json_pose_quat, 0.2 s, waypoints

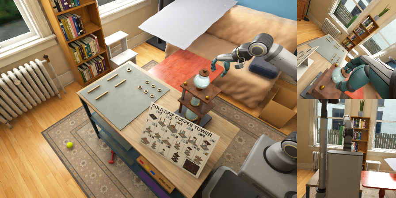R 498 44 530, 1 0 -100, 99 -15 1, 38, tips 13 14 105, 18 65 106, 3 64 105. Base. Camera 297 723 1063, 46 -47 -75, -73 -69 -1
{"arm": {"position": [0.498, 0.044, 0.530], "rotation": [0.002, 0.758, 0.652, 0.005], "gripper": 0.038, "thumb": [0.013, 0.014, 0.105], "index": [0.018, 0.065, 0.106], "middle": [0.003, 0.064, 0.105]}, "base": [0.000, 0.000, 0.000]}

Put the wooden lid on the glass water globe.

{"arm": {"position": [0.486, 0.051, 0.531], "rotation": [-0.001, 0.758, 0.652, 0.004], "gripper": 0.039, "index": [0.018, 0.066, 0.106]}}
